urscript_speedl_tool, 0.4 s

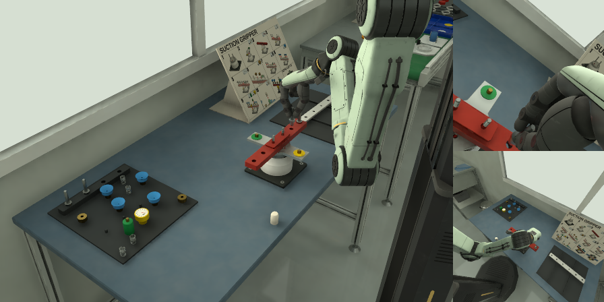R 206 734 1267, -1 100 0, -80 -1 60, 0, tips 20 45 148, 31 63 150, 9 62 150, -13 50 73. Base. Camera 916, 0 57 82, 100 1 0

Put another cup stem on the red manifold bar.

speedl(in_tool([-0.008, -0.007, 0.015, 0.00, 0.00, 0.00]), a=5)
rq_move(255)
set_thumb([0.000, 0.000, 0.000])
set_index([0.000, 0.000, 0.000])
set_middle([0.000, 0.000, 0.000])
set_ring([0.000, 0.000, 0.000])
set_base([0.000, 0.000, 0.000])
